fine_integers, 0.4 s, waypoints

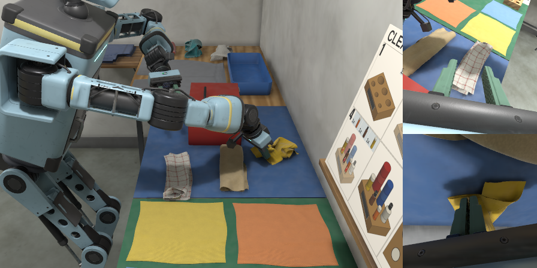R 694 -17 27, 43 24 -87, -51 86 -1, 3. L 368 57 200, 32 -82 -47, -93 -37 2, 40. Base. Camera 473 -1208 769, 0 87 -48, 100 0 0
69388,-1697,2749,-7024,25356,1674,264,36804,5687,19998,18909,-12730,11223,4001,0,0,0

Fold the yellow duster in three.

69588,-1905,4940,-7249,25299,1736,46,36805,5687,20000,18909,-12730,11224,4001,11,7,0
